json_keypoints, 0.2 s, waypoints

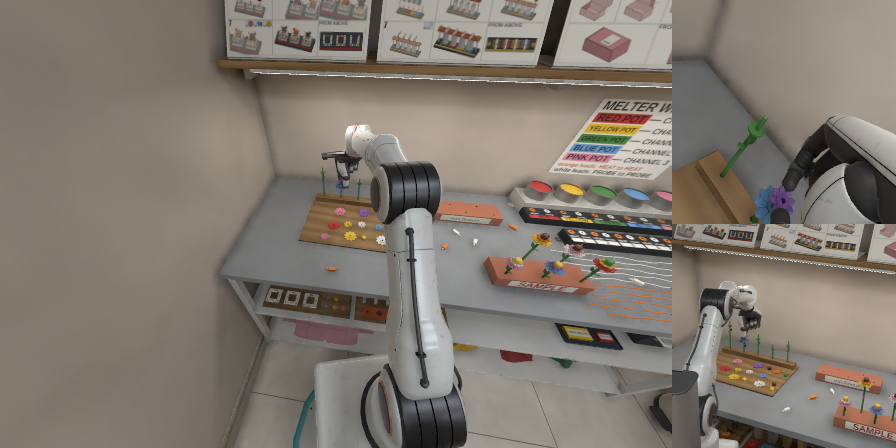R 848 23 110, 0 0 -100, 100 8 0, 12, tips 24 42 154, 25 87 156, 9 64 89, -14 61 80, -31 59 72. Base. Camera 23 147 688, 70 -8 -71, -12 -99 0
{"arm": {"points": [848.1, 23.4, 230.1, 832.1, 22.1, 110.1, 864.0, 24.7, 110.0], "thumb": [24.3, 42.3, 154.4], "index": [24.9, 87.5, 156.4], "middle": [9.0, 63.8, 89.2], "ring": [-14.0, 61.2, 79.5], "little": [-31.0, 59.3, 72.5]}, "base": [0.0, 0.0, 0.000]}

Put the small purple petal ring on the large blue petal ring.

{"arm": {"points": [848.2, 23.9, 224.9, 838.1, 23.0, 105.0, 858.1, 24.7, 104.9], "thumb": [25.3, 47.2, 152.3], "index": [25.8, 82.6, 154.5], "middle": [9.0, 63.9, 89.1], "ring": [-14.2, 61.6, 79.2], "little": [-30.4, 59.3, 72.5]}, "base": [0.2, 0.1, 0.000]}
